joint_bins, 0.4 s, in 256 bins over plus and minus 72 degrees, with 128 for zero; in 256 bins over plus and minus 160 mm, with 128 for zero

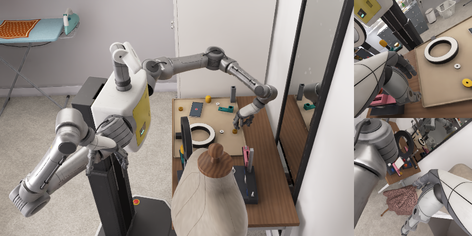R joints 125 147 -66 125 -46 113 158, 129 -427 570, -3 -22 -97, 76 63 -17, 104, tips 9 -10 133, 25 112 135, 7 113 135, -11 113 131. L joints 64 59 -67 87 119 -97 -112, 567 311 179, -1 -1 -100, 89 46 -2, 44, tips 14 -21 134, 25 -81 136, 7 -81 135, -11 -43 71. Torso joints 796. Base. Camera 588 -1190 1515, -19 73 -65, 98 22 -4

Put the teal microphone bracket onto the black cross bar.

128 128 128 128 128 128 128 255 128 128 128 128 128 128 128 128 128 128 128 128 117 145 132 126 133 136 132 108 128 128 128 128 128 128 128 128 128 128 128 128 128 128 128 128
